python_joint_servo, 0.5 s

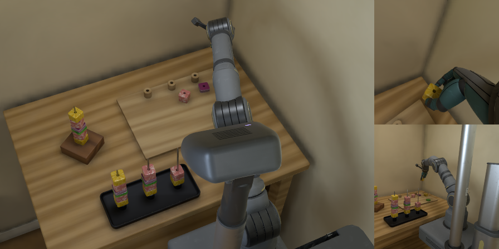R joints 2 41 -24 59 -1 43 59, 663 -198 175, 34 15 -93, 40 -91 0, 16, tips 13 19 104, 12 59 105, 6 37 54. Torso joints 455. Base. Camera -440 434 1368, 56 -27 -79, -41 -91 2
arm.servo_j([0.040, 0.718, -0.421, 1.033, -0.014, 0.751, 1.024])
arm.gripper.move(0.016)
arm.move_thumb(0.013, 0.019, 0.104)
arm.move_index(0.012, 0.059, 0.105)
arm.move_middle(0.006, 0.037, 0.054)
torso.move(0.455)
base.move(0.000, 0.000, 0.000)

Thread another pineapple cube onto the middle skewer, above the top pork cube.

arm.servo_j([0.367, 0.341, 0.011, 1.349, 0.349, 0.786, 0.049])
arm.gripper.move(0.001)
arm.move_thumb(0.013, 0.026, 0.103)
arm.move_index(0.013, 0.051, 0.104)
arm.move_middle(0.006, 0.037, 0.053)
